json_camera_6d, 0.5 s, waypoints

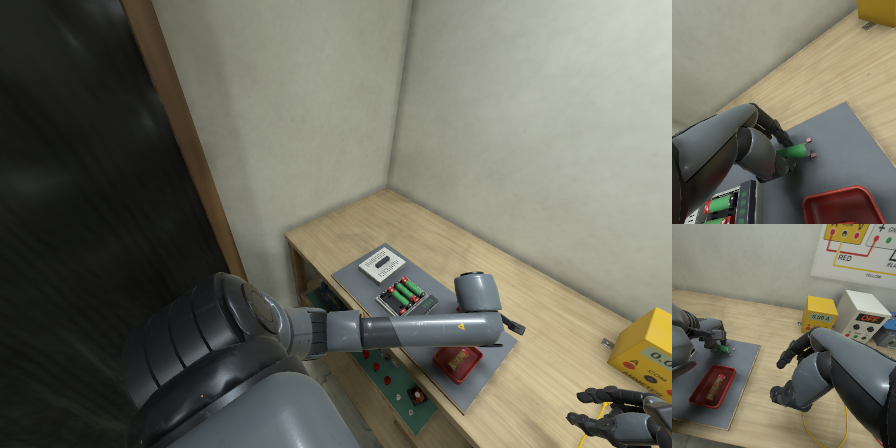R 386 289 382, -29 45 84, 88 -22 42, 16, tips 17 24 123, 25 69 125, 6 44 75, -13 40 67. L 354 243 666, -1 78 62, -64 47 -61, 4, tips 16 -32 123, 25 -61 126, 6 -44 66, -13 -41 58. Base. Camera 654, 0 -78 -62
{"right": {"position": [0.386, 0.289, 0.382], "rotation": [-0.377, -0.863, 0.335, 0.881, -0.222, 0.418], "gripper": 0.016, "thumb": [0.017, 0.024, 0.123], "index": [0.025, 0.069, 0.125], "middle": [0.006, 0.044, 0.075], "ring": [-0.013, 0.040, 0.067]}, "left": {"position": [0.354, 0.243, 0.666], "rotation": [0.772, 0.401, -0.493, -0.635, 0.473, -0.610], "gripper": 0.004, "thumb": [0.016, -0.032, 0.123], "index": [0.025, -0.061, 0.126], "middle": [0.006, -0.044, 0.066], "ring": [-0.013, -0.041, 0.058]}, "base": [0.000, 0.000, 0.000]}

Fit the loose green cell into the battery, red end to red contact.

{"right": {"position": [0.385, 0.289, 0.382], "rotation": [-0.377, -0.863, 0.336, 0.881, -0.222, 0.417], "gripper": 0.016, "thumb": [0.016, 0.024, 0.123], "index": [0.025, 0.069, 0.125], "middle": [0.006, 0.044, 0.075], "ring": [-0.013, 0.040, 0.067]}, "left": {"position": [0.312, 0.213, 0.655], "rotation": [0.223, 0.598, -0.770, -0.974, 0.112, -0.196], "gripper": 0.000, "thumb": [0.019, -0.043, 0.120], "index": [0.024, -0.048, 0.121], "middle": [0.006, -0.045, 0.064], "ring": [-0.013, -0.043, 0.056]}, "base": [0.000, 0.000, 0.000]}
